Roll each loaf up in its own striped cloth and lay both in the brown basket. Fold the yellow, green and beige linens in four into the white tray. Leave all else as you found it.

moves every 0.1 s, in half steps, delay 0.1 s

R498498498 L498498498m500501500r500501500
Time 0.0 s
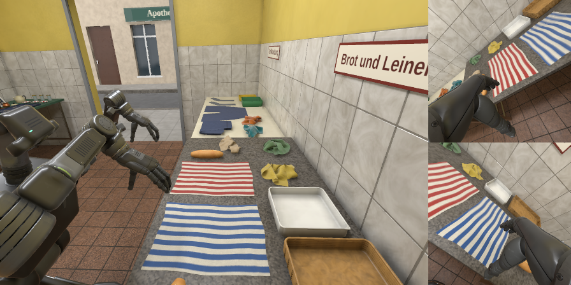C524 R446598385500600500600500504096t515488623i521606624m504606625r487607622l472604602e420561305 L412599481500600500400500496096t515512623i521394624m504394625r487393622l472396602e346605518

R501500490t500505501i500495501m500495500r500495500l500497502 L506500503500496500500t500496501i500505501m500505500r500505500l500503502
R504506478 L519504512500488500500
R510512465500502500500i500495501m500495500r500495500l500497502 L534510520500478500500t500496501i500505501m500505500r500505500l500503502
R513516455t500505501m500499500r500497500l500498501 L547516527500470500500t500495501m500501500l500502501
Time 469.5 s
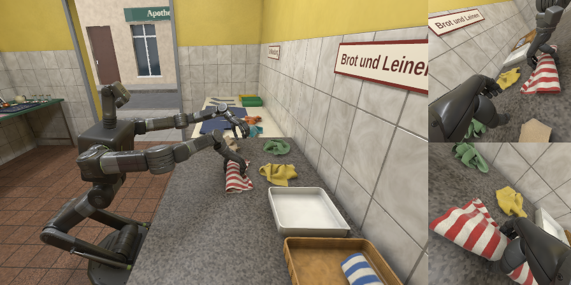C524 R522645481500600500600500502061t517501624i521578626m504577626r487575622l472573609e447592418 L536623540525591465447542573050t515486625i521420626m504421626r487420621l472418609e439610586

Rt498504501i500494500m500494500r500494500l501494500
Rt498504501
Rt498503500i500494499m500494499r501494499l501494500
Rt498503500i500493499m500494499r501493499l501494500
Rm500494499l501494500
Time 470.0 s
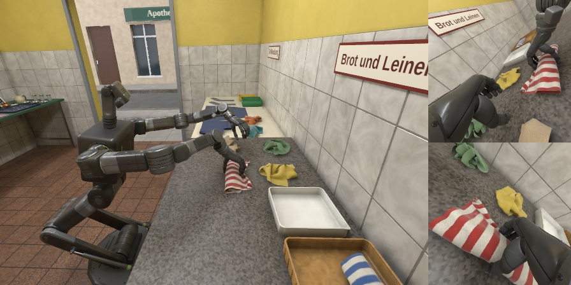C524 R522645481500600500600500502062t517497624i521574626m504573626r487571622l472569610e447591418 L536623540525591465447542573050t515486625i521420626m504421626r487420621l472418609e439610586

Ri500499500m500494500l501493499
Rt497504501m500494500r500499500l501493499
Rt496508501i500497499m501498499r500498499l501502499
Rt496514501i500494499m501497498
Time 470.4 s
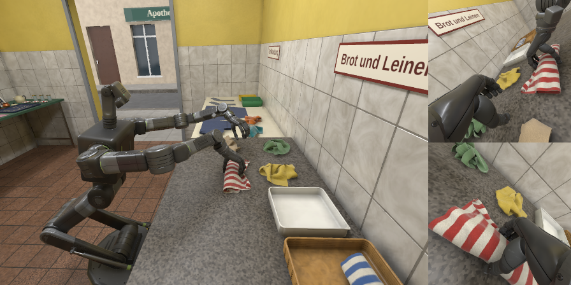C524 R522645481500600500600500502063t519494624i521574626m503571627r487569622l471565610e447591418 L536623540525591465447542573050t515486625i521420626m504421626r487420621l472418609e439610586

Rt497520502i500492499m501496498r500497499
Rt498519501r500498499l501500500
hold
hold
Ri500491498m500494498r500498500
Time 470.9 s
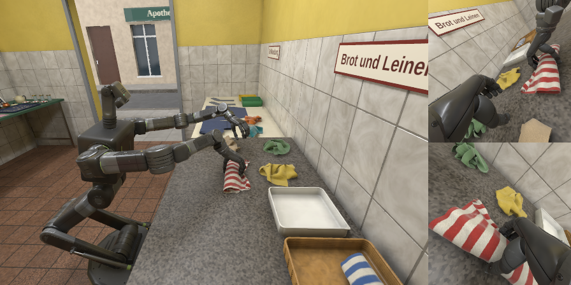C524 R522645481500600500600500502061t518497624i521574626m504573626r487571622l472569609e447591418 L536623540525591465447542573050t515486625i521420626m504421626r487420621l472418609e439610586

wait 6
R498492498
R498484498502502500500
R498472500
R498464500r501497499
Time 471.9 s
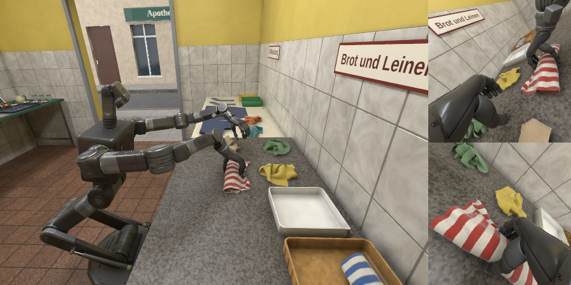C524 R522644481500600500600500501061t518498624i521574626m504573626r487571622l472569609e447590418 L536624540525591465447542573050t515486625i521420626m504421626r487420621l472418609e439610586

R498462500
R496464498
R498464498
R498464498
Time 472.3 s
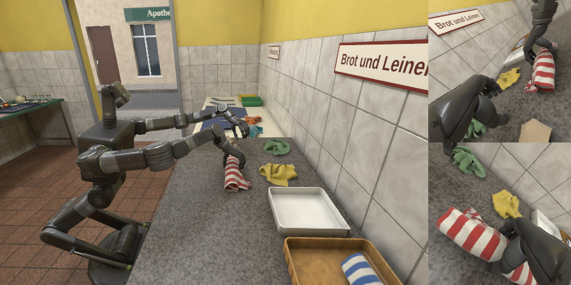C524 R522636481500600501600500501061t518498624i521574626m504573626r488571622l472569609e446587419 L536623540525591465447542573050t515486625i521420626m504421626r487420621l472418609e439610586

R498464498
R496464496r500498499
R496470496
R498480496
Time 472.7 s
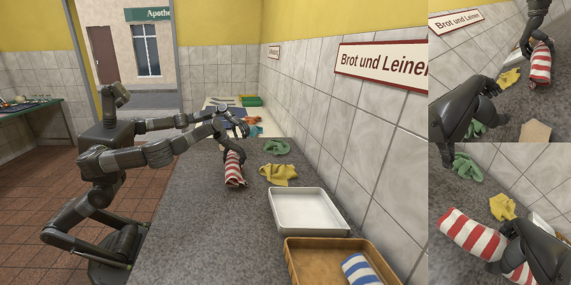C524 R522630481500600500600500502061t518498624i521574626m504573626r487571622l472569609e446584419 L536623540525591465447542573050t515486625i521420626m504421626r487420621l472418609e439610586

R498490498
hold
hold
hold
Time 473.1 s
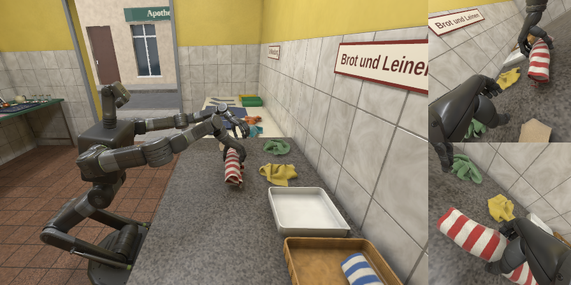C524 R522628481500600500600500501061t518498624i521574626m504573626r487571621l472569609e446584419 L536624540525591465447542573050t515486625i521420626m504421626r487420621l472418609e439610586

hold
hold
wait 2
R497484488
R495468473
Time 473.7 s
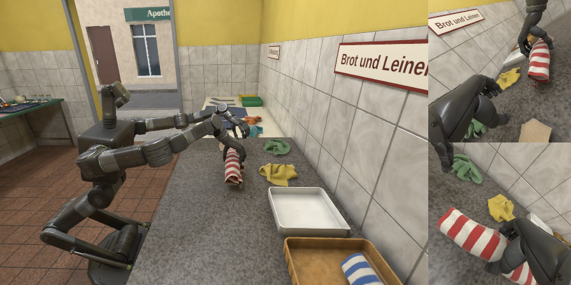C524 R522627480500600500600500501061t518498624i521574626m504573626r487571621l472569609e445584419 L536624540525591465447542573050t515486625i521420626m504421626r487420621l472418609e439610586

R493456455
R492454443
R494466431498500500500
R494480425
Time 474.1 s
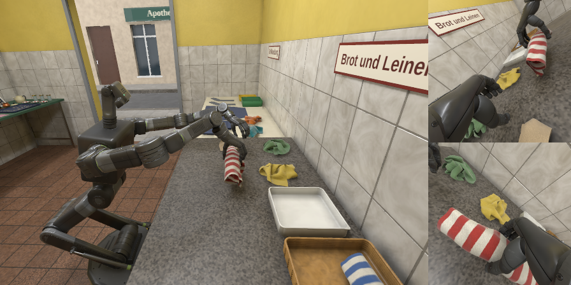C524 R521619469500600500600500501061t518498624i521574626m504573626r487571621l472569609e442581411 L536623540525591465447542573050t515486625i521420626m504421626r487420621l472418609e439610586

R494490423
R494490423
R494492423
R495492421
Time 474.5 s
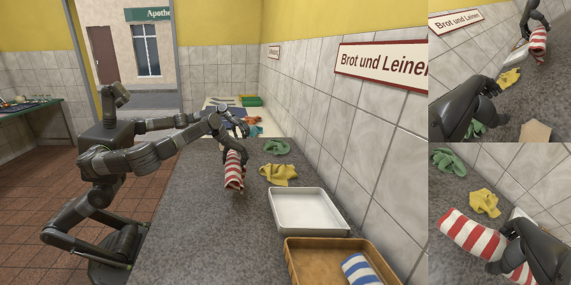C524 R521618452500600500600500501061t518498624i521574626m504573626r487571621l472569609e437582400 L536624540525591466447542573050t515486625i521420626m504421626r487420621l472418609e439610586

R495494421
R496496423
R497496431
R497496437e481504474
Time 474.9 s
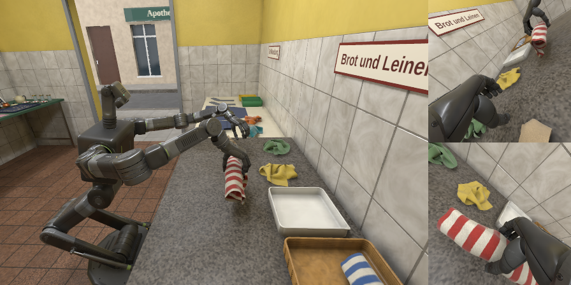C524 R520617436500600500600500501061t518498624i521574626m504573626r487571621l472569609e432584391 L536623540525591466447542573050t515486625i521420626m504421626r487420621l472418609e439610586

R497496451e484502480 Le500492496
R498496466e491502489
R498496484
hold
